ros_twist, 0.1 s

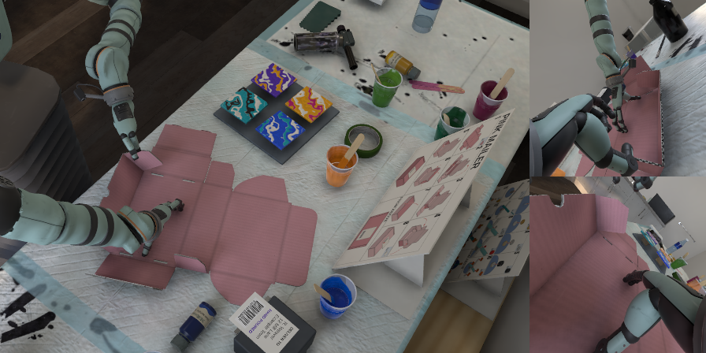R 489 -99 2, 1 1 -100, 21 98 1, 81, tips 13 -26 94, 18 103 95, 4 107 94. L 383 20 104, 19 -23 -96, -63 72 -29, 30, tips 13 -10 91, 13 -69 92, 5 -36 62. Base. Camera 818 -623 1089, -11 56 -82, 96 26 5

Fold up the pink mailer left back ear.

right_twist: {linear: {x: 0.000, y: 0.000, z: 0.000}, angular: {x: 0.00, y: 0.00, z: 0.00}}
right_gripper: {position: 0.081}
right_thumb: {thumb_x: 0.000, thumb_y: 0.000, thumb_z: 0.000}
right_index: {index_x: 0.000, index_y: 0.000, index_z: 0.000}
right_middle: {middle_x: 0.000, middle_y: 0.000, middle_z: 0.000}
left_twist: {linear: {x: 0.000, y: 0.000, z: 0.000}, angular: {x: 0.00, y: 0.00, z: 0.00}}
left_gripper: {position: 0.030}
left_thumb: {thumb_x: 0.000, thumb_y: 0.000, thumb_z: 0.000}
left_index: {index_x: 0.000, index_y: 0.000, index_z: 0.000}
left_middle: {middle_x: 0.000, middle_y: 0.000, middle_z: 0.000}
cmd_vel: {linear: {x: 0.000, y: 0.000}, angular: {z: 0.00}}
